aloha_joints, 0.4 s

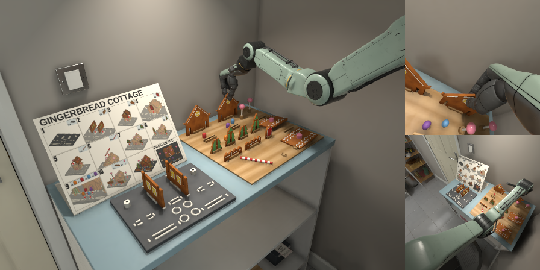R joints -7 41 62 2 -63 -3, 841 120 118, 5 1 -100, 98 17 6, 0, tips 19 45 148, 22 66 150, 8 53 83, -13 49 74. Torso joints 729. Camera -253 689 631, 80 -32 -50, -39 -92 -4
[-0.121, 0.714, 1.081, 0.041, -1.095, -0.054, 0.00, 0.019, 0.045, 0.148, 0.022, 0.066, 0.150, 0.008, 0.053, 0.083, -0.013, 0.049, 0.074, 0.729]

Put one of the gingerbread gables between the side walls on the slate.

[-0.121, 0.717, 1.105, 0.040, -1.122, -0.053, 0.00, 0.021, 0.058, 0.144, 0.024, 0.054, 0.146, 0.008, 0.053, 0.078, -0.013, 0.050, 0.070, 0.729]
